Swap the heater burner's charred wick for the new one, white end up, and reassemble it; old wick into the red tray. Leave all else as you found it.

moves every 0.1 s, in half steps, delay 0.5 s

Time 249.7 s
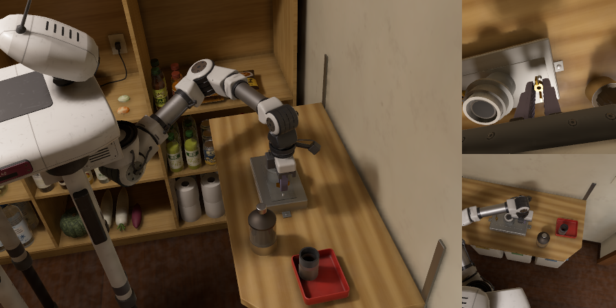C541 R517734483500600500513500401014e465686556

R500524498
R500524500
R500520502
R500516500
R500512500
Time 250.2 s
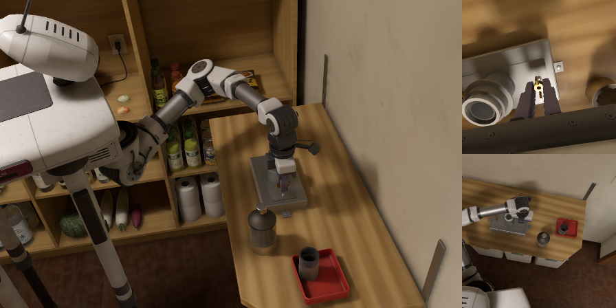C541 R517735483500600500513500401014e465686556

hold
hold
R502502500500544500500
R500502500500588500500
R500502500500614500500
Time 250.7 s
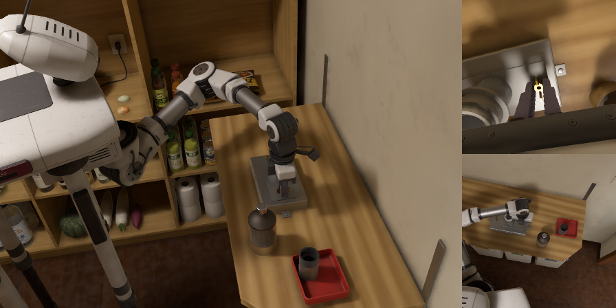C541 R517740483500600500513500401014e466689557

R500502500500610500524
R500502500500574500500
R502502500500532500500
hold
hold
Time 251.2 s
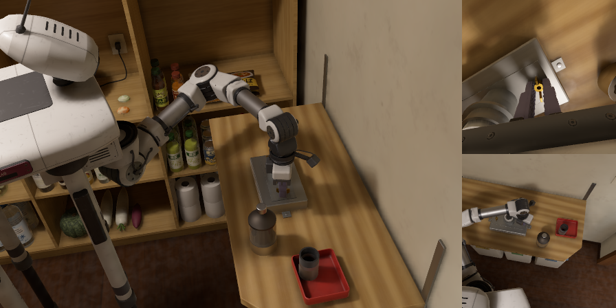C541 R517740483500600500476500403014e466691557

hold
R500500496
R506500481
R510500463
R505500458
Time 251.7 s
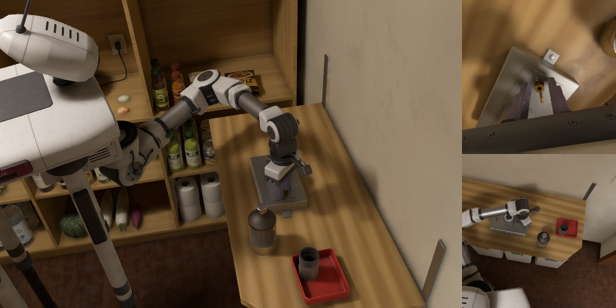C541 R517740483500600500438500422036e468696557

R494500465
R483498474
R474498479
R467498492
R463500510
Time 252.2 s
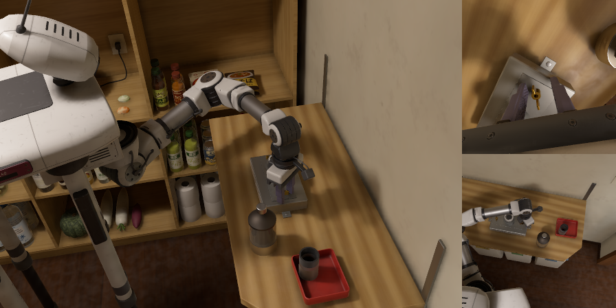C541 R519740478500600500438500422038e470695554

R463500526
R468500532
R484500534
R502500530
R517500526
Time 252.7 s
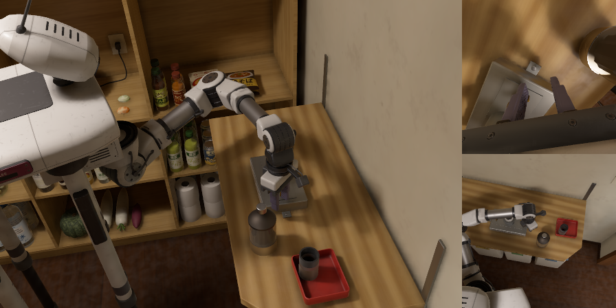C541 R513740474500600500438500422038e472694552

R525500523
R533500508
R539500491
R537500474
R532502468
